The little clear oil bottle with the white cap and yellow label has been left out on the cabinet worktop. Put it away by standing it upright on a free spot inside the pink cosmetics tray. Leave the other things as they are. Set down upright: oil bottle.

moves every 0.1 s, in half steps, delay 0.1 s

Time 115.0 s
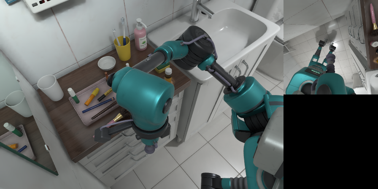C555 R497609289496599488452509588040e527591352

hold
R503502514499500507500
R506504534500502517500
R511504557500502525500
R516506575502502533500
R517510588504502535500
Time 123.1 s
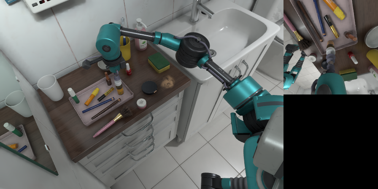C555 R466641372496600502453497588040e534614375

R520440491513500527500
R531440486514500531500
R541446481514500531500
R545458480511500528500e558490530
R544470481510500524500
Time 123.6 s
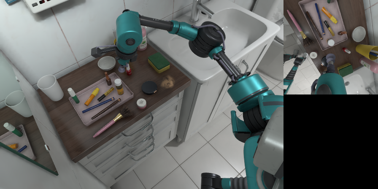C555 R474626368470594514457473586040e547610383

R537480483509500520500
R530488487507500513500
R516494493503500506500
hold
R500502500500500500500
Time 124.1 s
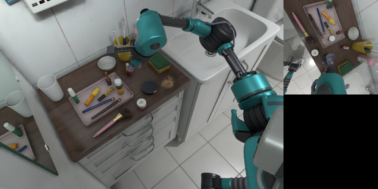C555 R481622365457588520461463584040e557610387

hold
hold
hold
hold
hold
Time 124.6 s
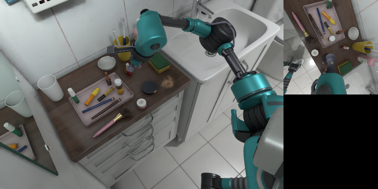C555 R481622365457588520461462584040e557610387

hold
hold
hold
hold
hold
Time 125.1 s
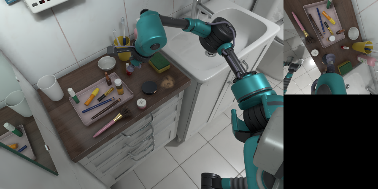C555 R481622365457588520461462584040e557610387

done
